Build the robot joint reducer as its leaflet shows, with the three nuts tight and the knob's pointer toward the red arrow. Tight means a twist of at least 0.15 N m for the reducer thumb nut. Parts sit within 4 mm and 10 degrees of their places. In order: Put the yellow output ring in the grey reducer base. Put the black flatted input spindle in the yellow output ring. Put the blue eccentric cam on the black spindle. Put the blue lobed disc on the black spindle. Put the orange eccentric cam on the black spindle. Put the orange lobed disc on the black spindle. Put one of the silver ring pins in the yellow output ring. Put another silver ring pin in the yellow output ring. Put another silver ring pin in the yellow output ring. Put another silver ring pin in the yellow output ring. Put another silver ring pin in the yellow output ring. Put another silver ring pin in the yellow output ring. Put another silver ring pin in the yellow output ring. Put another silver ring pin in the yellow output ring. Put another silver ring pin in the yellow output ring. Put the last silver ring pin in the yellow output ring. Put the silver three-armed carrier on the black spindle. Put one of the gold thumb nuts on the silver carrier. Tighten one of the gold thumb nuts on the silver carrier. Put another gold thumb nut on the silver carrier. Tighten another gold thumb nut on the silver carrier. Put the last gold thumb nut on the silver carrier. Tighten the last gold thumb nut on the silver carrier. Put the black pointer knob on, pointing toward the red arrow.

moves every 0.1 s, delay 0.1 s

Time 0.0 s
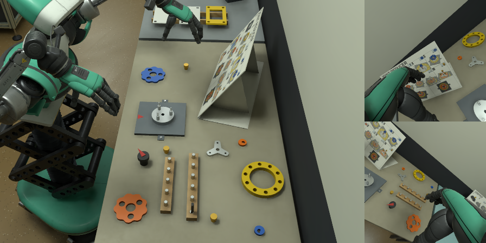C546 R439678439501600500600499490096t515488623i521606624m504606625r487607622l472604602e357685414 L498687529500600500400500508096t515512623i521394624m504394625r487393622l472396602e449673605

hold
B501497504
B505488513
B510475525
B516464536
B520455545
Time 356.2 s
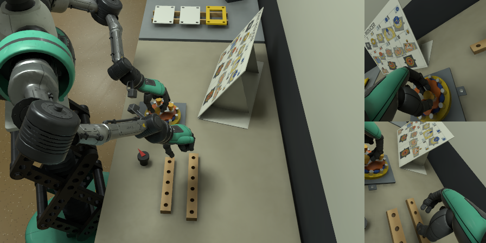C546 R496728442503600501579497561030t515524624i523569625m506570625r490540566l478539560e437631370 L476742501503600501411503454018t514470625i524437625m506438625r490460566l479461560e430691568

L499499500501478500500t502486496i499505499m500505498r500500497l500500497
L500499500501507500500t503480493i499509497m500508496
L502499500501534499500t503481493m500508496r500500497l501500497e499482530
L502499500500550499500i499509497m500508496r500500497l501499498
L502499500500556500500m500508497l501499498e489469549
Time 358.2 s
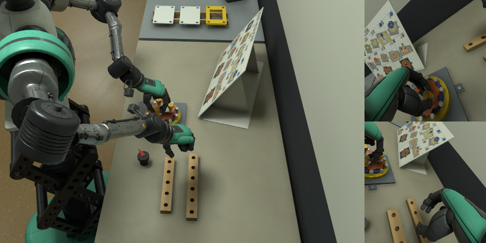C546 R496728442503600501579497561030t515524624i523569625m506570625r490540566l478539560e437631370 L475743500502600501407503464014t514467624i523438625m506438624r490460565l478460558e429689571

L500498501501465499500t503480493r500500497l501499498
L500498501501490500500m499509497r500500497l500500498
L501498501501520499500l500500498e500488519
L501498502500543499500r500500497l500500498
L501499501500554499500e491471549
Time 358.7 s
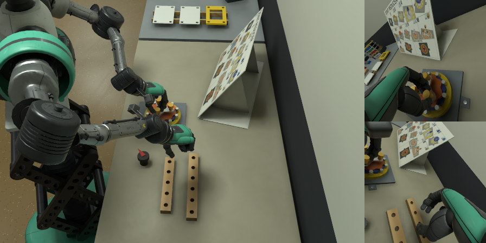C546 R496728442503600501579497561030t515524624i523569625m506570625r490540566l478539560e437631370 L475743500503600502415504448013t515467624i524439624m506439625r490460560l479460554e429689571

L502499501500556500500t501482493i499507498r500499498l500499498
L502498500500557500500e486466543
L501499500499556500500t500483494i499506498m500507497r500499498l500499498
L500499500499554500500r499499499e495461525
L499499500499550500500t500485495i499505498m500506497
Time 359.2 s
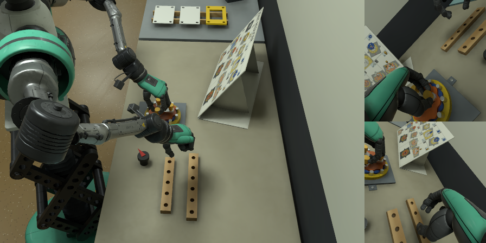C546 R496728442503600501579497561030t515524624i523569625m506570625r490540566l478539560e437631370 L475743501502600500407502538012t516467624i524439624m506440625r491459557l478459552e424675589

L500498500499534500500t500493498i500502499m500503499r500499500
L501497500498512500500t500501500i500501500m500501500r501501501l500500501
L500498499499487500500t500501500i500499500m500499500
L499500499500465500500t500501500i500498500m500498500
L500500499500451500500t501501500i500497500m500498500e496539488
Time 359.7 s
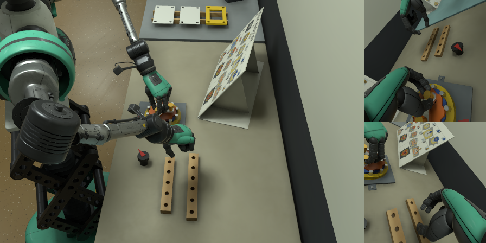C546 R496728442503600501579497561030t515524624i523569625m506570625r490540566l478539560e437631370 L475743501502600498426503567016t515469624i524438624m506438625r491459557l478459552e424670592

L502499500500445499500t501503499i500497500m500498499
L502499499500443499500t499498500i500502501m501500500r499500509l501502508e512535465
L501500500500442499500i500502501m500499500
L500500500501443499500m500499501e514531451
L500499501501443500500m500501500r500500501l500500501
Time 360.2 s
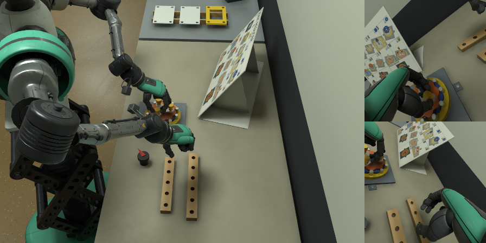C546 R496728442503600501579497561030t515524624i523569625m506570625r490540566l478539560e437631370 L476743501503600500404503473018t515470624i524437625m506436625r490460566l479461559e428688574

L500499500501455500500t502490497i499503498m500505498r500500498l500500498
L499499500502477500500t503482493i499507497m500509496r500500497
L500499501501506499500t503481493i499508497m499508496r500500497l501500497e502495505
L501499501501534499500i499509498m499508497r500500497
L502499501500550499500r500500497l501499498e494473546
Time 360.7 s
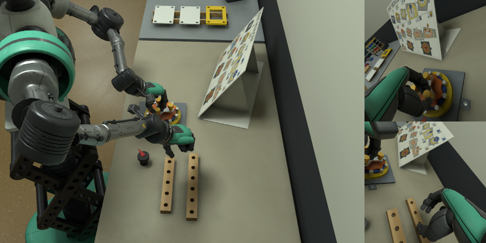C546 R496728441503600501579497561030t515524624i523569625m506570625r490540566l478539560e437631370 L475743500503600502420503440013t515466623i524439624m506439624r490460563l479461557e429691569

L502499501500556500500r500500497l500500498
L501499501500557500500t502482494r500500497l500500498e486467547
L501499500500557500500l500500498
L500499500500556500500m500506498r500499497l500499498e491463530
L499499500499553500500
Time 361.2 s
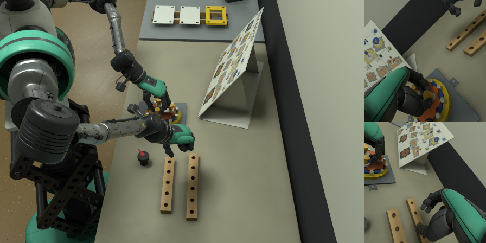C546 R496728442503600501579497561030t515524624i523569625m506570625r490540566l478539560e437631370 L475743501503600500404502528012t515467624i524440625m506440624r490460559l479460554e425677587

L500499500498544500500t501489497i499504499m500504499r500500499l500500499e507459508
L501498500498523500500t500498499i500501499m500501499r500501501l500501501
Lt500501500i500499500m500500499
Lt500501500i500499500m500499500r500500501
Lt500501500i500498500m500498500
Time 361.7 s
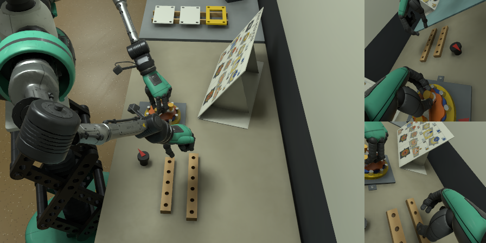C546 R496728442503600501579497561030t515524624i523569625m506570625r490540566l478539560e437631370 L475743501502600498436503577016t515469624i524439625m506439624r490460559l478460554e426662592

Lt500502500i500497500m500497500
Lt500502500i500497500m500497500
hold
Lt500502500i500498500m500498500r500500502l500500502
L499501500500493500500i500498500m500498501r500500504
L499502500500475500500m501498501
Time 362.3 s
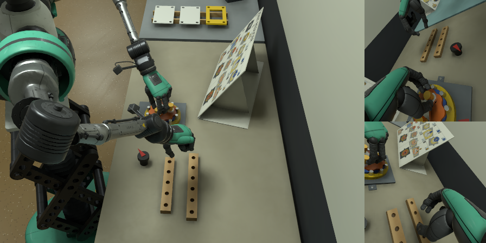C546 R496728442503600501579497561030t515524624i523569625m506570625r490540566l478539560e437631370 L476742501502600498435503576023t514472624i524435625m506435624r490460560l478460555e426662592

L500502500500458500500l500500502
L502500501500448499500t501501500i500499500r500500502e499539482
L502499500500444499500t501498500i500501500m500502500r500500503l501501504
L501499499500444499500t500496500i500503500m500505500e514533461
L499501499501444500500
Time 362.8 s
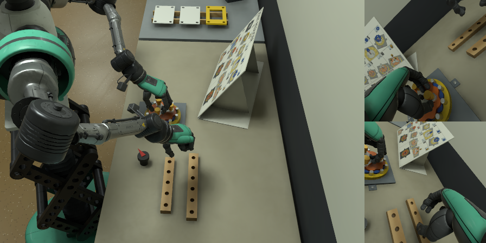C546 R496728442503600501579497561030t515524624i523569625m506570625r490540566l478539560e437631370 L476743501503600499400503493022t515471624i524434625m506435625r490460565l479461559e426683582

L499500499501444500500t500497500i500503500m500505500
L499499500501447500500t500502500i500503500m500505500e508525449
L499499500501466500500t501502500i500503500m500505500
Li500504500m500505500
Li500504500m500500499
